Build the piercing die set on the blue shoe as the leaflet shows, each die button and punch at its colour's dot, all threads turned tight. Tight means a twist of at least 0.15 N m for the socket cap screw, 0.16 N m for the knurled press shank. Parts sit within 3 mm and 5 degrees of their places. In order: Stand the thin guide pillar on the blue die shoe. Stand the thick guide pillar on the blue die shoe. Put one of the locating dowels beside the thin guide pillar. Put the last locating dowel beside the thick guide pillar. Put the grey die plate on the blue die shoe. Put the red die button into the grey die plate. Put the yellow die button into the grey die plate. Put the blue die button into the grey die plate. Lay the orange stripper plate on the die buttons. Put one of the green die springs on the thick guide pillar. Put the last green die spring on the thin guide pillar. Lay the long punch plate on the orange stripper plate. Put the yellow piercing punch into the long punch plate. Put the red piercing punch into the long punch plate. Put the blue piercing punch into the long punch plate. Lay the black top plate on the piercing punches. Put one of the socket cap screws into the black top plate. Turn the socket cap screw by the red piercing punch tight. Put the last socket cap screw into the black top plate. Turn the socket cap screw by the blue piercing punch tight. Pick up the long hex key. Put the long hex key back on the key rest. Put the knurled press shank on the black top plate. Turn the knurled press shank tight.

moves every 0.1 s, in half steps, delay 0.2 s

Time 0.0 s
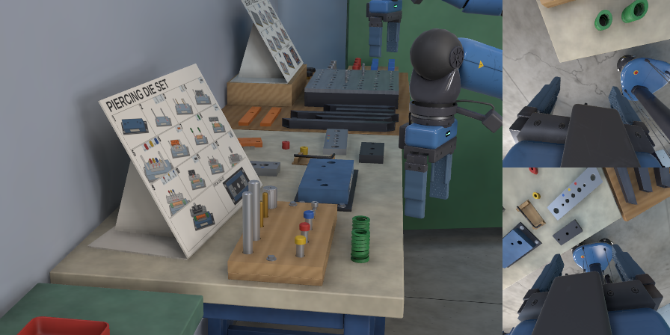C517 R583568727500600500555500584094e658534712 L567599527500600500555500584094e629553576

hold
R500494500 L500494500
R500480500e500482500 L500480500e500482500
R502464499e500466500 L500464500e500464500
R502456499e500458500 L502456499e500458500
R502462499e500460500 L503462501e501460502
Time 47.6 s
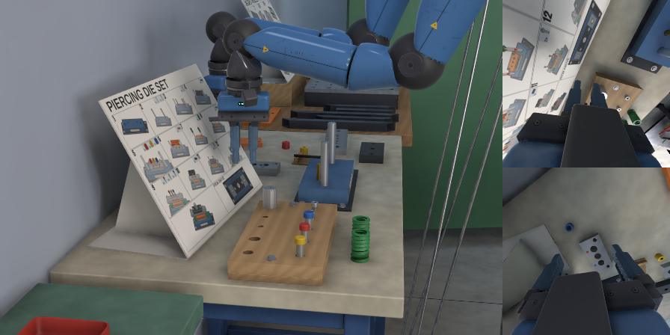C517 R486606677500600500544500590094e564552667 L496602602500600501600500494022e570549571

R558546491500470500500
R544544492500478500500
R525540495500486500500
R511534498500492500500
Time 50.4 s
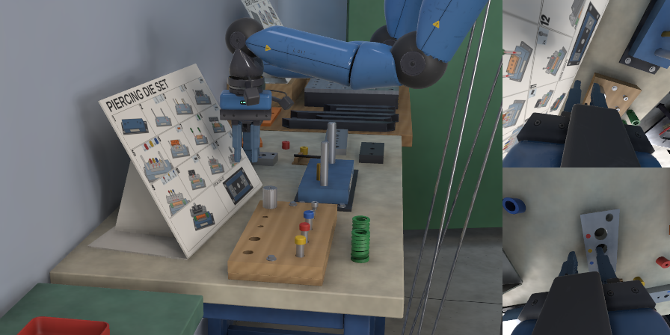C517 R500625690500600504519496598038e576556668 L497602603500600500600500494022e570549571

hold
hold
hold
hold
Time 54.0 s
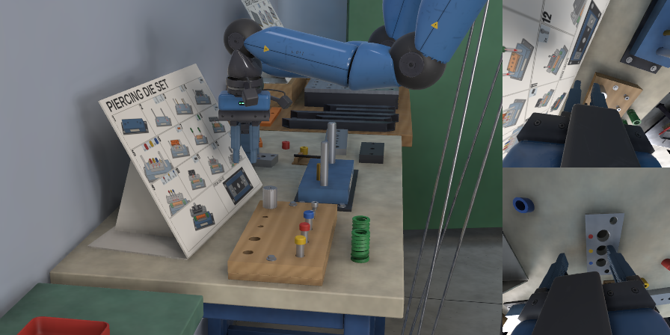C517 R500625688500600500518500598076e577556668 L497602603500600500600500494022e570549571

R500484500
hold
hold
hold
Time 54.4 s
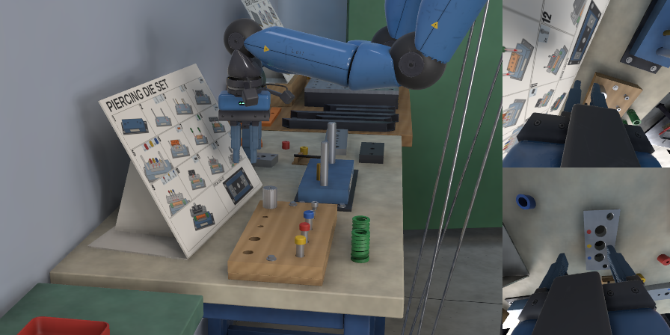C517 R501621688500600500518500598076e578556667 L497602603500600500600500494022e570549571

hold
R498500520500512500500
R496504540500524500500
R496510537500522500500
R498518524500514500500
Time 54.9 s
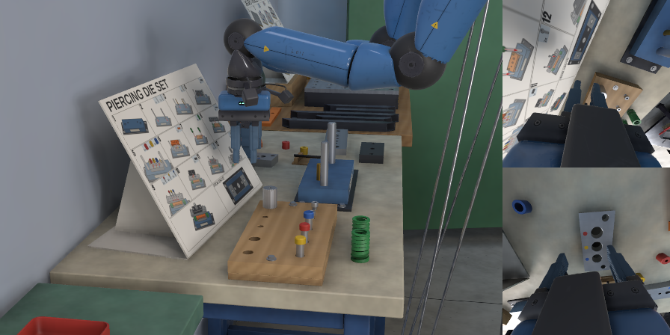C517 R500622691500600500524500597076e577556668 L497602603500600500600500494022e570549571

R498528513
R499530503500502500460
R500520500500500500460
R500506500500500500460
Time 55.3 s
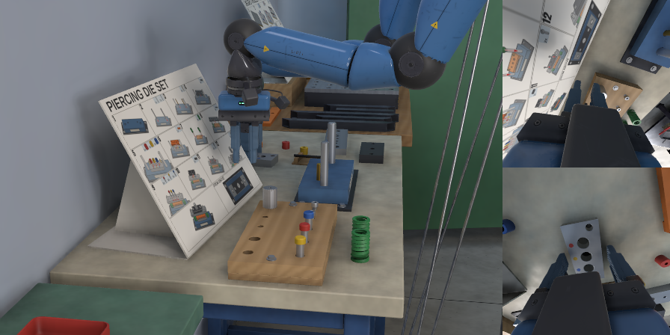C517 R499627696500600500532500595076e574555670 L497602603500600500600500494022e570549571

hold
R502498499500500500460
R502500499500500500490
R502500499500500500490
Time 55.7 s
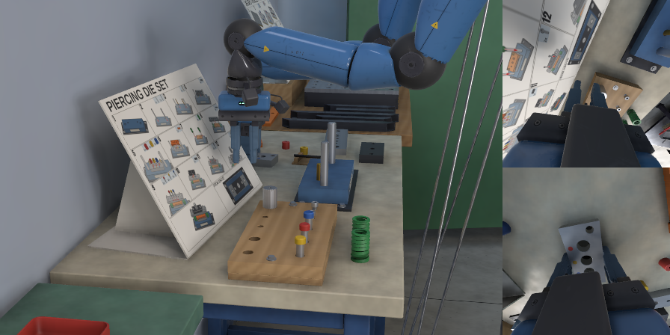C517 R499628696500600500533500595058e574555670 L497602603500600500600500494022e570549571

R502500499500500500490
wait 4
R502476496500498500500
R506454490500494500500
R508440474501484502500
R517438455501472502500
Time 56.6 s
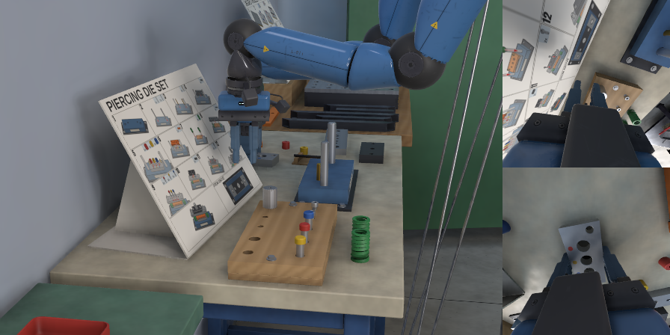C517 R500627695501600500532500595058e575555670 L497602603500600500600500494022e570549571

R527446433500458500500
R533456418500446500500
R539464409500440500500
R541468408500438500500
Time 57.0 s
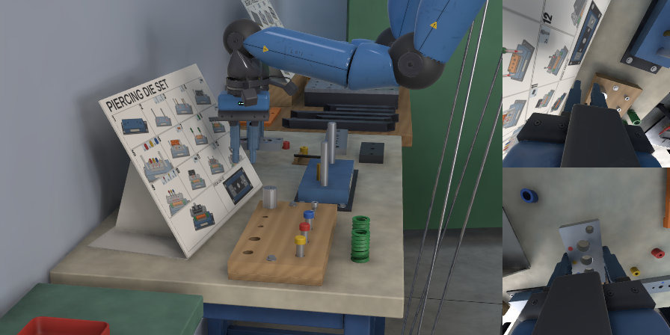C517 R504616686500600500511500599058e581557666 L497602603500600500600500494022e570549571

R545470408500436500500
R549472410497434499500
R557474415497428499500
R564476420500424500500
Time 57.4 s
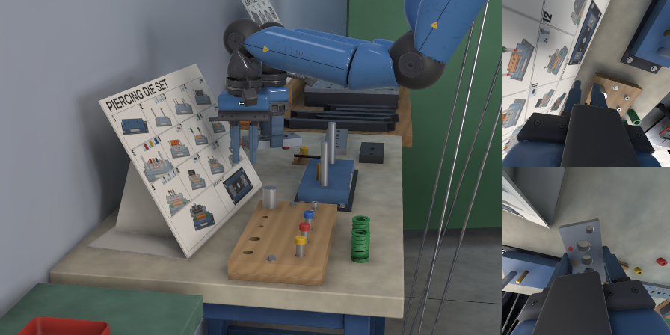C517 R513609666500600501465499594058e593558663 L497602603500600500600500494022e570549571

R575478430500420500500
R580482443500420500500
R572492460498432501500
R556502476498448501500
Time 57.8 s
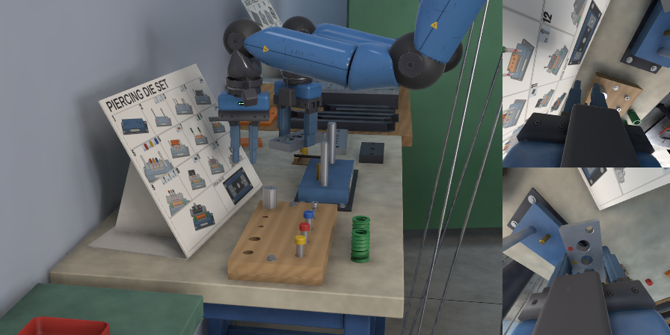C517 R527605649500600501420500559058e605558665 L497602603500600500600500494022e570549571

R537514487499466498500
R522520494499480498500
R510514497500492500500
hold
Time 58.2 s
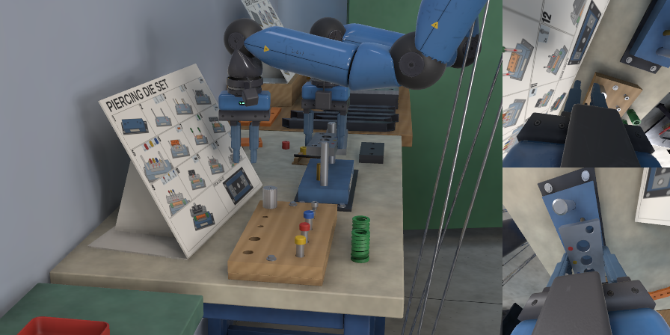C517 R540606643500600500403500522058e615556670 L497602603500600500600500494022e570549571

hold
hold
hold
hold
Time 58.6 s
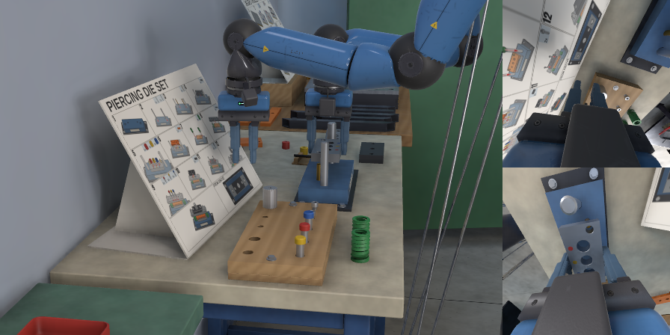C517 R541609642500600500402500519058e616555671 L497602603500600500600500494022e570549571

hold
R502498499
R502504499
R502506499
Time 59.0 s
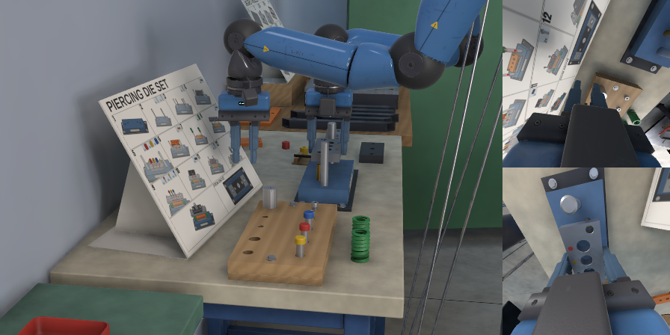C517 R541609642500600500402500519058e616555670 L497602603500600500600500494022e570549571

R502504499
R502504499
R502504499
hold
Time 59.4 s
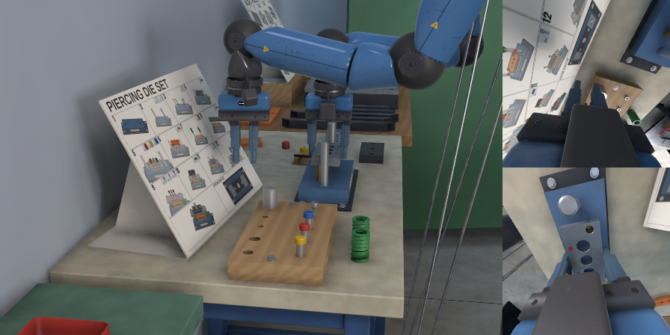C517 R541611642500600500402500519058e616555671 L497602603500600500600500494022e570549571

R500496500
hold
hold
R502510499
R502524499
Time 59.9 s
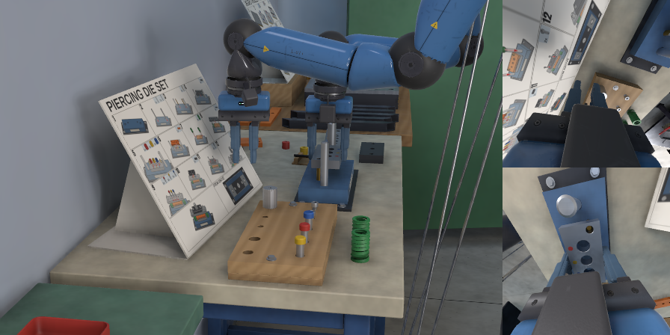C517 R541612642500600500402500519058e616555671 L497602603500600500600500494022e570549571

R502526499
R500526500498500501512
R500514500
R502500499
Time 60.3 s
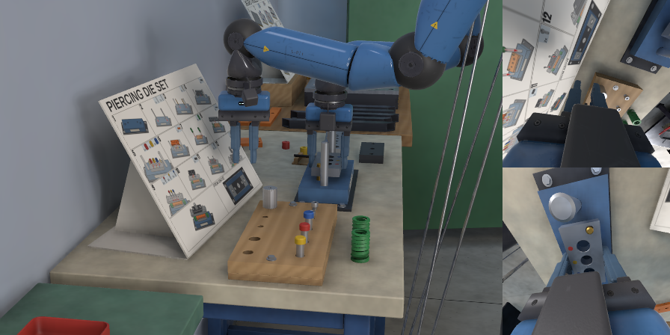C517 R541617642500600500402500519058e616555671 L497602603500600500600500494022e570549571

hold
hold
R501500502
hold
